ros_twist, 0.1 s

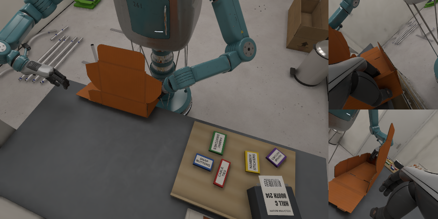R 531 -250 893, -8 26 -96, -2 96 26, 40, tips 15 19 125, 21 74 125, 4 74 125. L 398 128 799, 0 -9 -100, -3 100 -9, 3, tips 17 -38 123, 20 -56 124, 4 -57 123. Base. Camera 855 351 1499, -49 -20 -85, -34 94 -3

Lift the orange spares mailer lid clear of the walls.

right_twist: {linear: {x: -0.066, y: 0.088, z: -0.072}, angular: {x: -0.03, y: -0.14, z: -0.09}}
right_gripper: {position: 0.040}
right_thumb: {thumb_x: 0.000, thumb_y: 0.000, thumb_z: 0.000}
right_index: {index_x: 0.000, index_y: 0.000, index_z: 0.000}
right_middle: {middle_x: 0.000, middle_y: 0.000, middle_z: 0.000}
left_twist: {linear: {x: 0.000, y: 0.000, z: 0.000}, angular: {x: 0.00, y: 0.00, z: 0.00}}
left_gripper: {position: 0.000}
left_thumb: {thumb_x: 0.000, thumb_y: 0.000, thumb_z: 0.000}
left_index: {index_x: 0.000, index_y: 0.000, index_z: 0.000}
left_middle: {middle_x: 0.000, middle_y: 0.000, middle_z: 0.000}
cmd_vel: {linear: {x: 0.000, y: 0.000}, angular: {z: 0.00}}
